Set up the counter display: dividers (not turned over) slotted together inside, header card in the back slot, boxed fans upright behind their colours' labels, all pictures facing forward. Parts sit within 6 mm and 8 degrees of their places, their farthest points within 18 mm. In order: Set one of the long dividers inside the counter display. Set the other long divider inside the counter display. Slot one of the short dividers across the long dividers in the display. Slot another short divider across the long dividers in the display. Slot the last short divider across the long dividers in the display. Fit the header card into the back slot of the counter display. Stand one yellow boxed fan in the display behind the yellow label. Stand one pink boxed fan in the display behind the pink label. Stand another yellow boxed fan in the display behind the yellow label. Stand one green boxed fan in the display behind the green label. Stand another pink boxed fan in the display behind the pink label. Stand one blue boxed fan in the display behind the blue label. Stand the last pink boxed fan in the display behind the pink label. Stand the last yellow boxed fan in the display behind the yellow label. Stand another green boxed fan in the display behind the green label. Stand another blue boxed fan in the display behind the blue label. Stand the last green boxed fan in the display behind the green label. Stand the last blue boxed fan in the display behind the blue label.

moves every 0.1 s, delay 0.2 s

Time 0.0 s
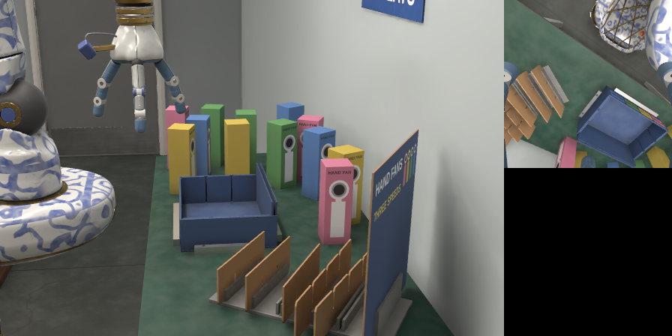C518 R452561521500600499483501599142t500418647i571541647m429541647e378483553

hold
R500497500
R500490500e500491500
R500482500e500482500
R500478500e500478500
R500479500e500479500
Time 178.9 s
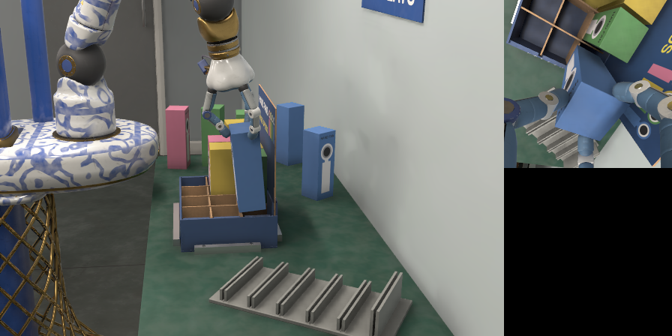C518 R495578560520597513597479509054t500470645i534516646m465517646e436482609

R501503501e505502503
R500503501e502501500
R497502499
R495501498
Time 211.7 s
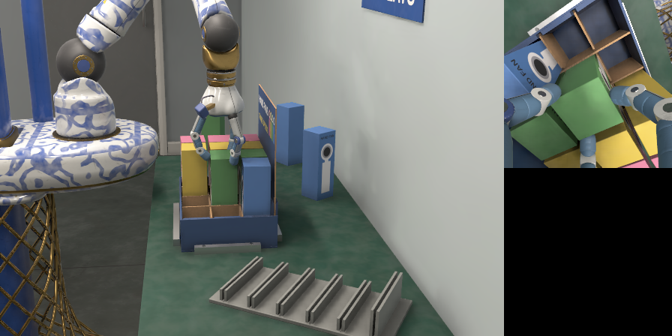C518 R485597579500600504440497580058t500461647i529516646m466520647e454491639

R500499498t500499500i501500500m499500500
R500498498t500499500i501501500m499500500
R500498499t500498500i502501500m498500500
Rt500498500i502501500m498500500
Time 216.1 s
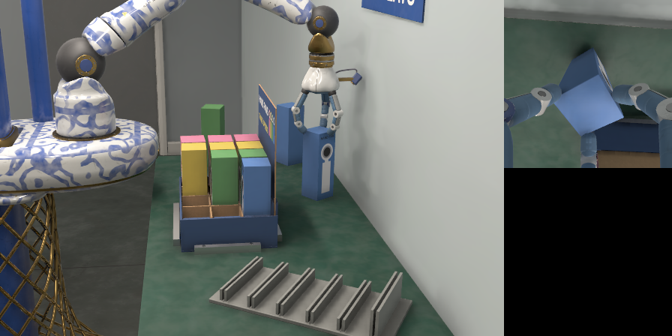C518 R541597636500600501466501406059t500462647i530517647m466521647e466508653

Rt500510498i495497498m510493498
Rt500512497i492496497m513491496
hold
R499496500m512490497
R497486501499501501500
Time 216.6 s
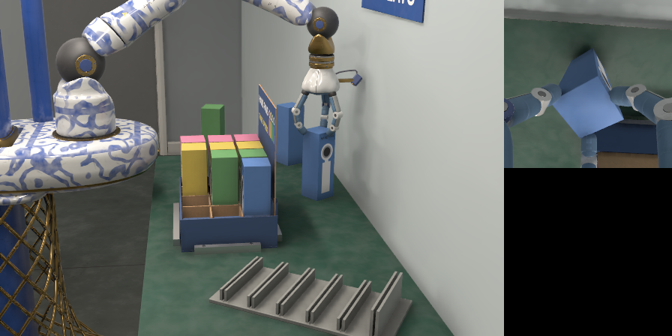C518 R541597636500600501466501406058t500461647i529517646m466521646e466508653

R488472503499505500500
R477461504501509500500
R467460506502513500500
R462463507502517501500
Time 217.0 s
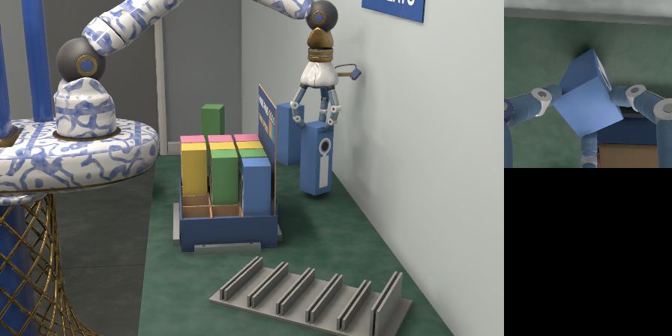C518 R539592636500600501463500407058t500462647i528517646m466521646e463505654

R458465508502518501500m511489497
R457467508503519501500
R458469505503519502500
R460471503502519502500
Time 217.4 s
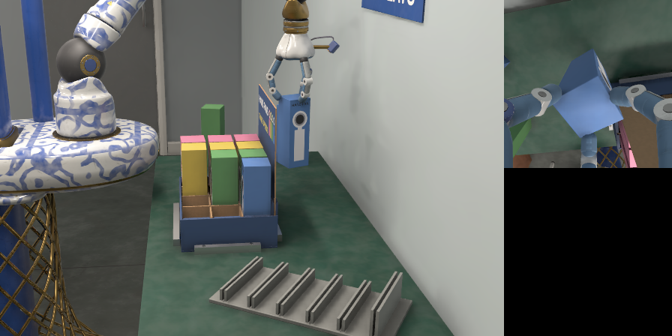C518 R524575640501600503443503418058t500462647i528517646m466521647e447490655

R463473499502519502500
R465474494502519502500
R469476488502519503500e468486479
R472479484501519503500
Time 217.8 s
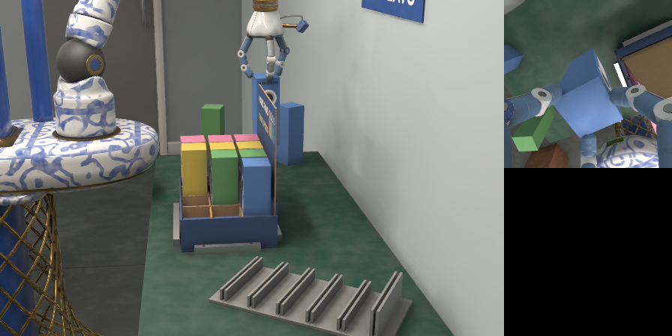C518 R507563641501600507422505437058t500462647i528517646m466521647e428479650

R476482480501519502500
R478484474501519502500
R481486469501519502500
R484488467501518502500
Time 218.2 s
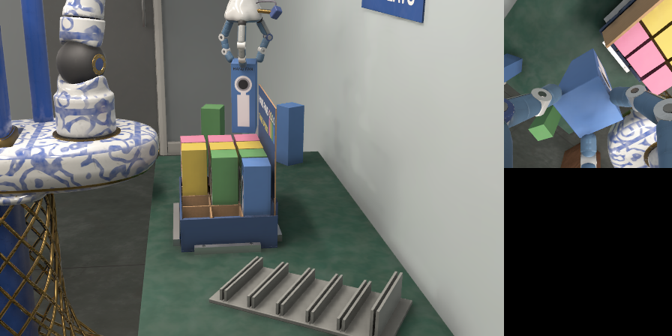C518 R495553635502600508408505462058t500462647i528517646m466521647e414473638

R486489464500518502500
R488491461500519502500i494496498m511489497
R491493458500519501500e493500496
R493494456500519501500e499499506
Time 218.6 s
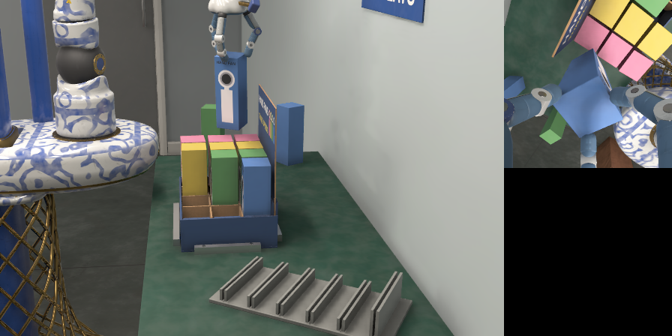C518 R487548620503600510401504489058t500462647i528517646m466521647e405472619

R494496454500519501500
R495497452500518501500
R495498452500518501500
R497499452499519501500
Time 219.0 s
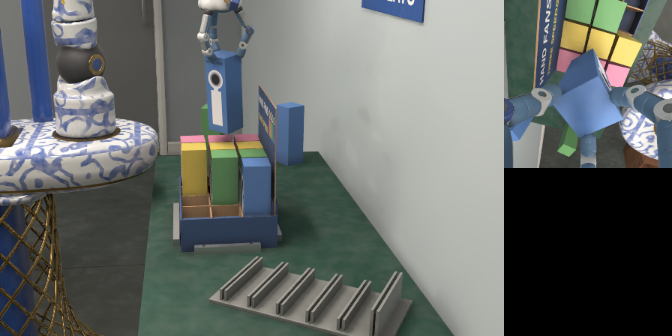C518 R484545601504599510402502518058t500462647i528517646m465520647e404472619

R498502451499519500500
R497505451500519500500
R496508453500519500500i495496499
R497513457501519501500
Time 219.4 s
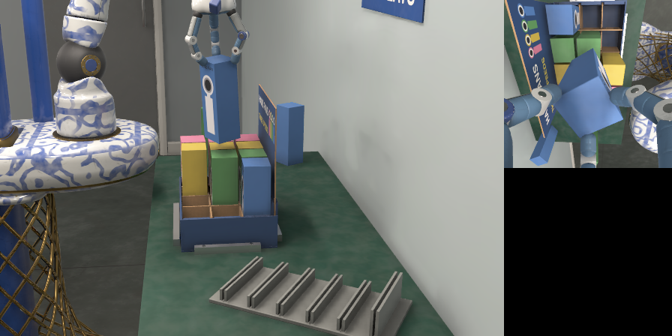C518 R482546580505599509410501544058t500462647i528517646m465520647e423475633

R498523464501518501500
R498534471501518500500
R499543484502515499500
R500547495502511500500
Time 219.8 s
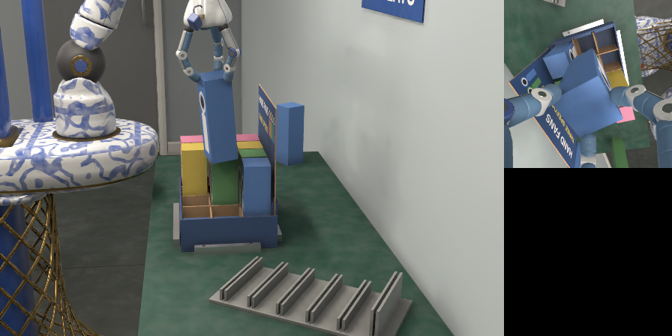C518 R481553562506599510426498567058t500462647i528517646m465520647e440481628

R500542502501507500500
R500532504500504500500
R500518502i495496498m511488496
R500506501
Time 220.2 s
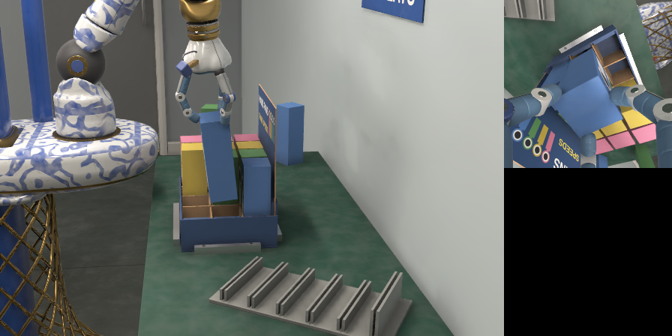C518 R481572558508599512439495579058t500462647i528517646m465520647e449487624

R500500501
hold
hold
R502499502500501499500
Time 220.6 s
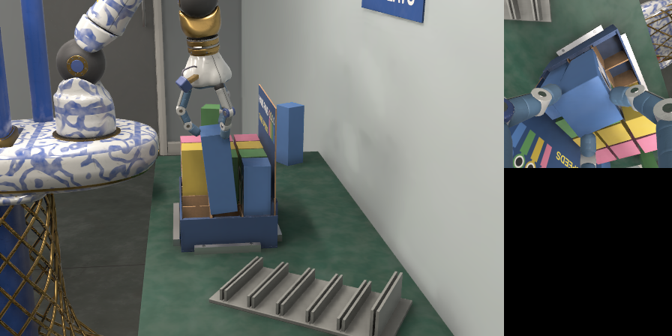C518 R481577558508599512440496580058t500462647i528517646m465520647e450488624

R504499505
R504500505
R503502502
R502504501
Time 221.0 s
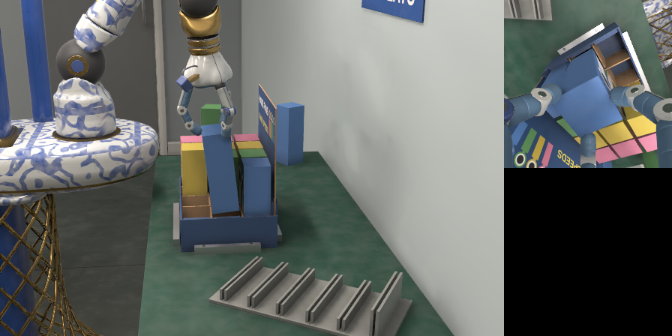C518 R482577559509599512441496581058t500462647i528517646m465520647e450488625

R500504500
R497502500
R495501499
R496500498
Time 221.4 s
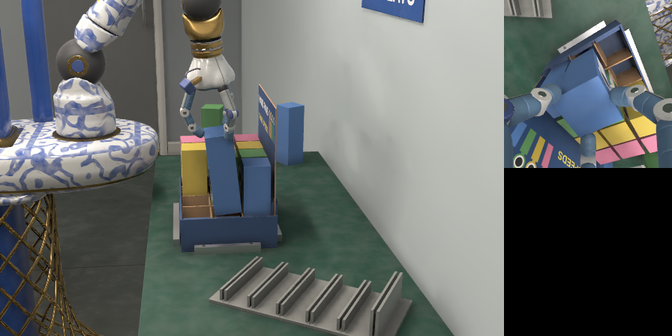C518 R483578560509599512441496580058t500462647i528517646m465520647e451488625

R499501497
R503504499499500502500
R506508504497500504500
R510516508496500505500
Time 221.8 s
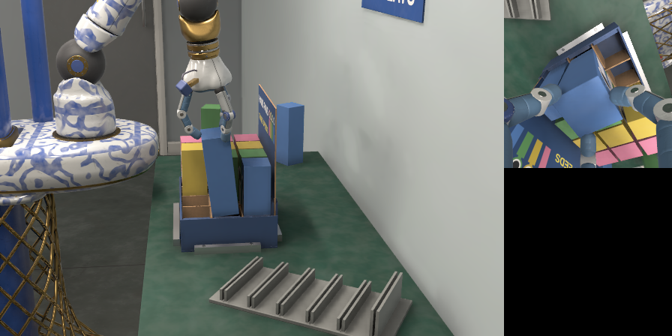C518 R482579559509599512441496580058t500462647i528517646m465520647e451488624

R512523510495500506500
R510526507496500505500
R505526505498500503500
R501521502499500501500
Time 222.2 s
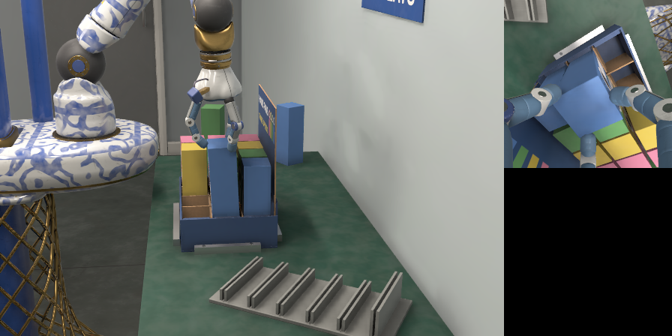C518 R485586562502600506441496581058t500462647i528517646m465520647e456492628

R500513500
R500506501
hold
hold
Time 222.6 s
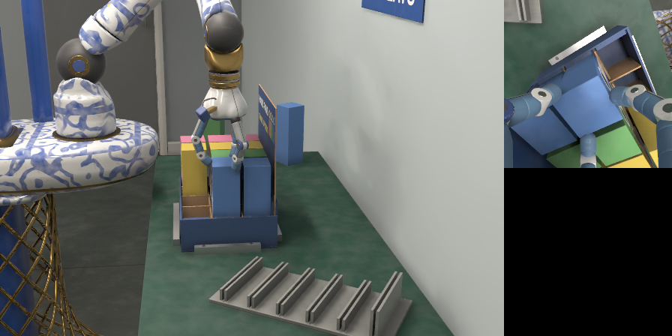C518 R486595563499600504441496581058t500462647i528517646m465520647e460496629

hold
R499500499t500506499i497498499m506493498
Rt500501500i499500500m501499500
R499499499t500499500i501500500m499500500
R499498500t500499500i502501500m499501500
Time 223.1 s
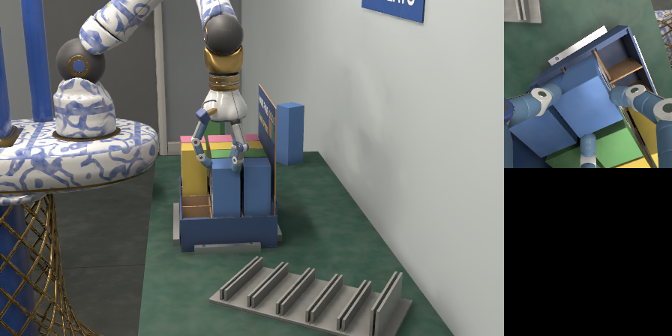C518 R486596563499600504441496581058t500461647i528517646m465520647e461497629

R500498500t500498500i502501500m499501500
Rt500498500i503502500m498501500
Rt500495500i508505500m495502500
Rt500496500i508504500m496502500
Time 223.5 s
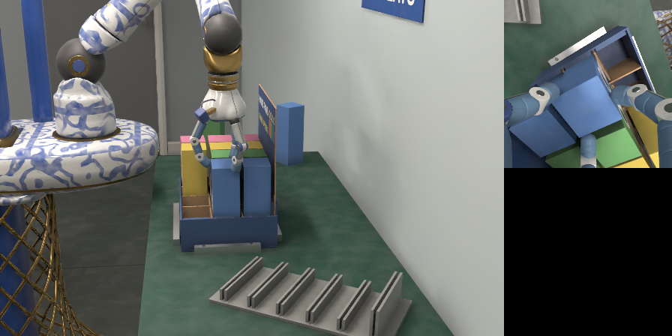C518 R486595563500600504441496581063t500459647i530518646m463522647e460496629

R500499500t500500499i505502500m499500500
R500491501500499500500t500496500i506503500m495502500
R499480503500497500500t500490500i510506500m489506500
R498475514500489499500m492505500
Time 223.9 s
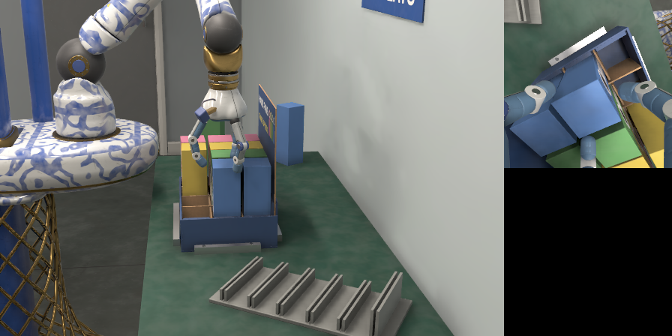C518 R486595563499600504441496581073t500455647i537521646m460523647e460496629

R497475528500479499500m497502500
R496482536500472499500
R496489538500469499500
R496494539501468500500
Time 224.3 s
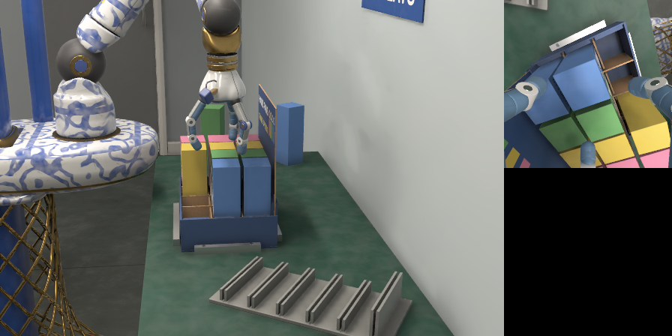C518 R486585569500600504428497570092t500446647i546527646m452528647e452489634

R496496539501469500500
R496497539500469499500
R496498540500468499500
R496499540500469500500
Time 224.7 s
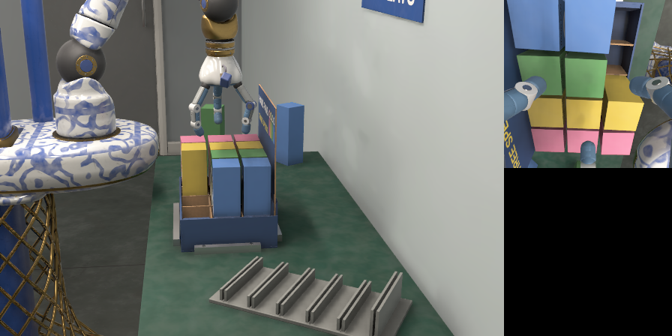C518 R484582586500600503404499530093t500446647i547527646m453528647e438481639

R497499539501469500500
R496499539501469499500
R496500539500469499500
R496500539500469499500
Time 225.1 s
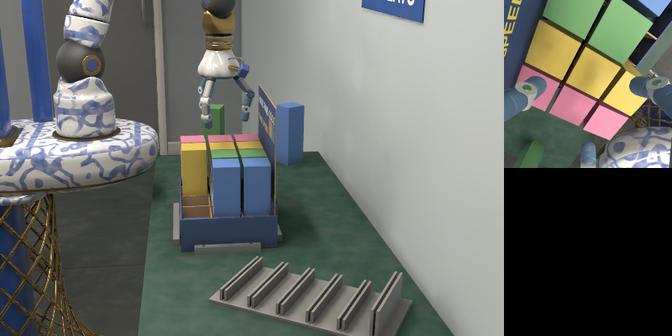C518 R482581603500600503402500482093t500446647i547527646m453528647e424475639

R496500539501469500500
R496500539501469500500
R496501539500469499500
R496501539500469499500
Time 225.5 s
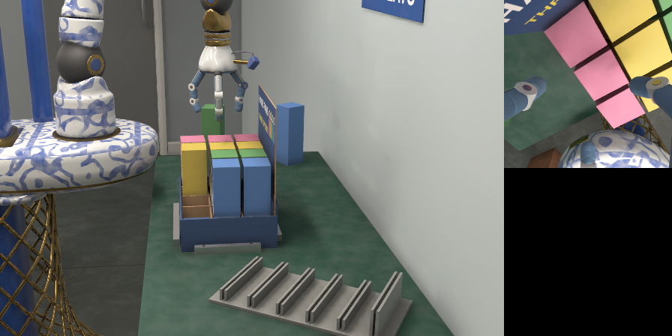C518 R481581620500600502421501439093t500446647i547527646m453528647e415473634

R496500538501469499500
R496500539501469500500
R496501539500468500500
R496501539500469499500
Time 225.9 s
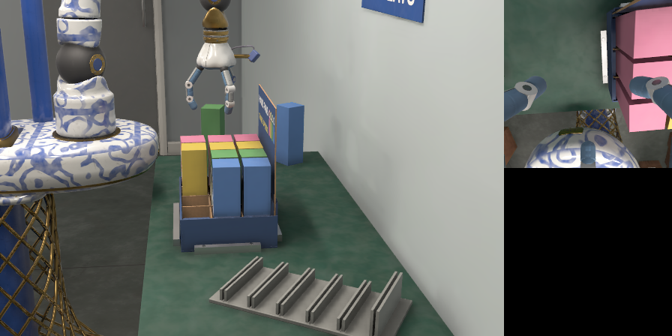C518 R479581637500600502457501410093t500446647i547527646m453528647e412472633

R496501539501469499500
R496501538501469500500
R497501538500469500500
R497502539500469500500
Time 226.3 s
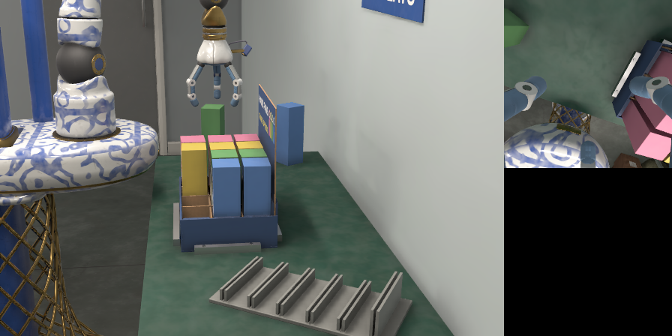C518 R477582654500600501504501400093t500446647i547527646m453528647e412473637

R496502539501469499500
R496503539501469499500
R496503538500469500500e503505522
R497504538500469500500
